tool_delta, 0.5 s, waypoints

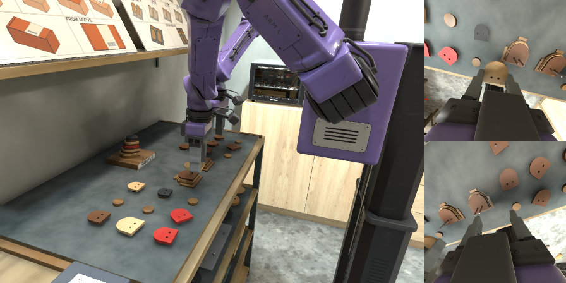R 21 329 934, 0 100 0, 52 0 86, 63. L -24 342 728, -1 100 -1, 22 1 97, 50. Base. Camera 443, 2 36 93, 100 -4 0

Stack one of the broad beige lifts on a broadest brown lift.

R487632529500499544497 L528643483500499510498 B500500500
